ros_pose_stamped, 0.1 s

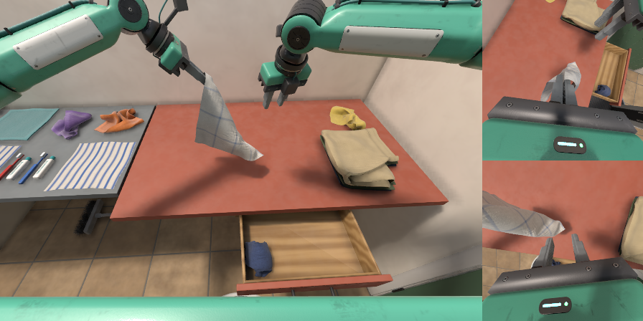R 622 -91 1144, 30 12 -95, 34 -94 -1, 34. L 662 102 1190, 17 -64 -75, -97 -26 0, 2. Base. Head 0 48. Camera 135 1 1443, 67 0 -75, 0 -100 0
right_pose: {position: {x: 0.6219, y: -0.0911, z: 1.1445}, orientation: {x: -0.972, y: -0.169, z: -0.161, w: 0.033}}
right_gripper: {position: 0.0340}
left_pose: {position: {x: 0.6621, y: 0.1018, z: 1.1903}, orientation: {x: 0.742, y: -0.571, z: 0.277, w: 0.215}}
left_gripper: {position: 0.0018}
base: {forward: 0.0000, left: 0.0000, turn_left: 0.000}
head: {pan: -0.001, tilt: 0.839}

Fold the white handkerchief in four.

right_pose: {position: {x: 0.6196, y: -0.0941, z: 1.1403}, orientation: {x: -0.962, y: -0.193, z: -0.187, w: 0.046}}
right_gripper: {position: 0.0339}
left_pose: {position: {x: 0.6616, y: 0.1039, z: 1.1976}, orientation: {x: 0.745, y: -0.579, z: 0.260, w: 0.203}}
left_gripper: {position: 0.0000}
base: {forward: 0.0000, left: 0.0001, turn_left: 0.000}
head: {pan: -0.003, tilt: 0.839}
